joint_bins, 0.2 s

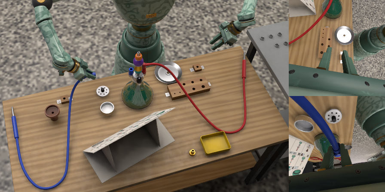R joints 55 77 -78 87 148 -72 98, 391 -386 170, 2 64 -77, -100 0 -2, 17. L joints 73 57 -72 95 139 -89 138, 469 219 292, -10 -60 -79, -99 16 0, 27. Torso joints 368. Base. Camera 1533 -530 1719, -51 19 -84, 31 95 3

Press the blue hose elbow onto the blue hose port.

128 127 128 127 128 127 128 0 128 127 128 127 128 128 128 64 128 128 138 128
